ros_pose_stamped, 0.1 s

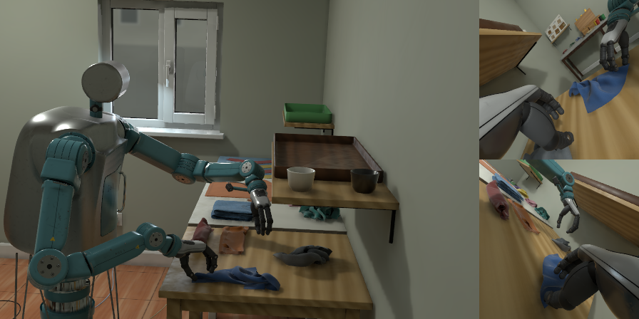R 455 -148 25, 31 21 -93, 77 52 37, 37, tips 16 20 124, 21 73 126, 4 73 126. L 625 39 99, 9 -25 -96, -35 90 -27, 37, tips 15 -21 124, 21 -73 125, 4 -73 125. Base. Camera 614 -1772 710, -4 98 -21, 100 4 4
right_pose: {position: {x: 0.4545, y: -0.1484, z: 0.0250}, orientation: {x: 0.459, y: 0.868, z: 0.169, w: 0.089}}
right_gripper: {position: 0.0373}
right_thumb: {thumb_x: 0.0155, thumb_y: 0.0204, thumb_z: 0.1243}
right_index: {index_x: 0.0211, index_y: 0.0727, index_z: 0.1256}
right_middle: {middle_x: 0.0044, middle_y: 0.0727, middle_z: 0.1255}
left_pose: {position: {x: 0.6252, y: 0.0386, z: 0.0993}, orientation: {x: -0.181, y: 0.974, z: -0.134, w: 0.023}}
left_gripper: {position: 0.0370}
left_thumb: {thumb_x: 0.0147, thumb_y: -0.0209, thumb_z: 0.1242}
left_index: {index_x: 0.0209, index_y: -0.0728, index_z: 0.1252}
left_middle: {middle_x: 0.0041, middle_y: -0.0730, middle_z: 0.1249}
base: {forward: 0.0000, left: 0.0000, turn_left: 0.000}

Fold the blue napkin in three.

right_pose: {position: {x: 0.4545, y: -0.1484, z: 0.0231}, orientation: {x: 0.459, y: 0.867, z: 0.169, w: 0.088}}
right_gripper: {position: 0.0408}
right_thumb: {thumb_x: 0.0146, thumb_y: 0.0174, thumb_z: 0.1253}
right_index: {index_x: 0.0211, index_y: 0.0731, index_z: 0.1256}
left_pose: {position: {x: 0.6234, y: 0.0183, z: 0.0964}, orientation: {x: -0.168, y: 0.975, z: -0.144, w: 0.023}}
left_gripper: {position: 0.0366}
left_thumb: {thumb_x: 0.0149, thumb_y: -0.0209, thumb_z: 0.1242}
left_index: {index_x: 0.0208, index_y: -0.0729, index_z: 0.1252}
left_middle: {middle_x: 0.0042, middle_y: -0.0730, middle_z: 0.1248}
